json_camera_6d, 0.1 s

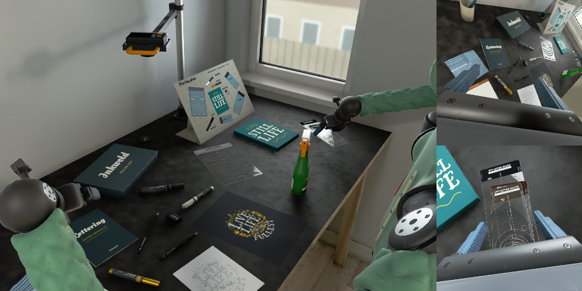R 481 -66 1774, -26 43 86, 91 -20 37, 93. L -321 127 847, -5 14 99, 93 -36 10, 110. Base. Camera 882, 1 -87 -50
{"right": {"position": [0.481, -0.066, 1.774], "rotation": [-0.330, -0.880, 0.341, 0.908, -0.198, 0.368], "gripper": 0.093}, "left": {"position": [-0.321, 0.127, 0.847], "rotation": [-0.374, -0.920, 0.117, 0.926, -0.364, 0.098], "gripper": 0.110}, "base": [0.000, 0.000, 0.000]}

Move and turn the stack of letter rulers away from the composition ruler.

{"right": {"position": [0.487, -0.069, 1.792], "rotation": [-0.203, -0.901, 0.383, 0.966, -0.119, 0.231], "gripper": 0.090}, "left": {"position": [-0.321, 0.128, 0.847], "rotation": [-0.373, -0.920, 0.116, 0.926, -0.364, 0.097], "gripper": 0.110}, "base": [0.000, 0.000, 0.000]}
